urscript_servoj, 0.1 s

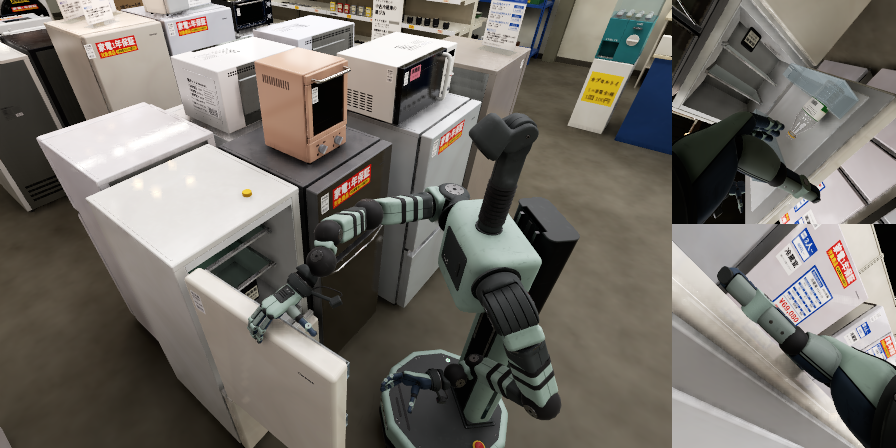R joints 96 -12 116 50 48 33 -87, 631 207 1123, 36 25 -90, 74 51 44, 46, tips 104 9 31, 17 68 106, 4 68 105, -10 71 102. L joints -26 24 122 99 -71 -19 110, 300 199 737, 74 67 -1, -67 74 -1, 81, tips 13 10 103, 18 -89 104, 4 -88 105, -11 -89 102. Torso joints 715. Camera 530 738 1870, -7 -77 -63, -99 10 0
servoj([1.6745, -0.2064, 2.0318, 0.8697, 0.8363, 0.5685, -1.5098]) # right
rq_move(109) # right
set_thumb([0.104, 0.009, 0.031]) # right
set_index([0.017, 0.068, 0.106]) # right
set_middle([0.004, 0.068, 0.105]) # right
set_ring([-0.010, 0.071, 0.102]) # right
servoj([-0.4615, 0.4256, 2.1341, 1.7333, -1.2414, -0.3278, 1.9256]) # left
rq_move(0) # left
set_thumb([0.013, 0.010, 0.103]) # left
set_index([0.018, -0.089, 0.104]) # left
set_middle([0.004, -0.088, 0.105]) # left
set_ring([-0.011, -0.089, 0.102]) # left
set_torso([0.715])

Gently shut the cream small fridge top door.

servoj([1.6391, -0.1059, 2.0528, 1.0875, 0.9284, 0.6528, -1.3970]) # right
rq_move(111) # right
set_index([0.018, 0.067, 0.105]) # right
set_middle([0.004, 0.067, 0.105]) # right
set_ring([-0.010, 0.068, 0.102]) # right
set_thumb([0.013, 0.011, 0.103]) # left
set_index([0.018, -0.089, 0.105]) # left
set_ring([-0.011, -0.090, 0.102]) # left
